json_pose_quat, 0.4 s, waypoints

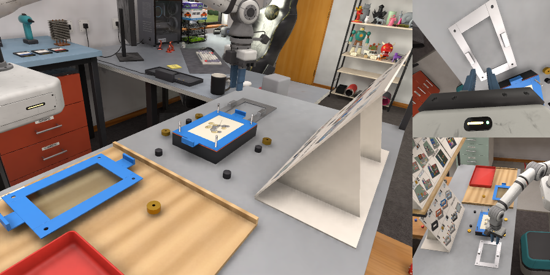R 516 579 91, 0 0 -100, 88 -47 0, 24. Base. Camera 881 -238 369, -44 77 -47, 85 52 6
{"arm": {"position": [0.516, 0.579, 0.091], "rotation": [0.001, -0.856, -0.517, -0.002], "gripper": 0.024}, "base": [0.000, 0.000, 0.000]}

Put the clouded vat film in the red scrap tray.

{"arm": {"position": [0.565, 0.510, 0.091], "rotation": [0.000, -0.994, -0.111, -0.002]}}
